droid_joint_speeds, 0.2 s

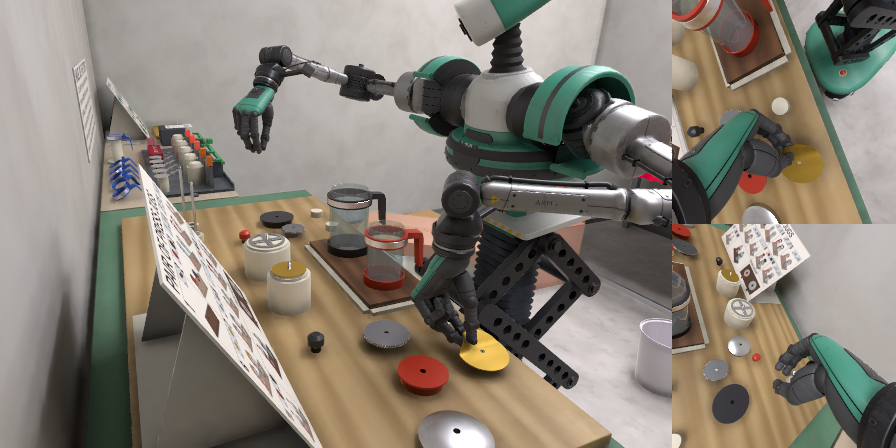R joints 99 75 -77 105 100 -67 -9, 512 -277 224, 0 0 -100, 77 64 0, 12, tips 15 33 124, 23 61 126, 7 60 125, -10 40 66, -21 39 60. L joints 48 79 -47 120 80 -87 -37, 371 343 50, -15 55 -82, -21 79 57, 0, tips 15 -39 124, 23 -52 125, 7 -50 124, -10 -40 60, -21 -39 54. Torso joints 232. Base. Camera 799 831 466, -38 -85 -36, -92 40 1

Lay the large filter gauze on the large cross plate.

[0.00, 0.00, 0.00, 0.00, 0.00, 0.00, 0.00, 0.87, 0.000, 0.000, 0.000, 0.000, 0.000, 0.000, 0.000, 0.000, 0.000, 0.000, 0.000, 0.000, 0.000, 0.000, 0.000, 0.22, 0.03, 0.19, 0.10, 0.25, -0.36, -0.09, 1.00, 0.001, 0.014, 0.004, 0.000, 0.000, 0.000, 0.000, 0.000, 0.000, 0.000, 0.000, 0.000, -0.001, 0.000, -0.006, 0.000, 0.000, 0.000, 0.00]
